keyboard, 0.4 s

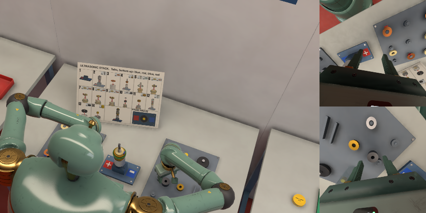R 142 1581 805, 0 100 0, -89 0 -46, 56. L -187 1517 879, 1 100 0, -55 0 83, 56. Base. Camera 1641, 6 79 60, 100 -7 0

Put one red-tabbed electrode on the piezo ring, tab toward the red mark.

L> a59 f47 w4 q27
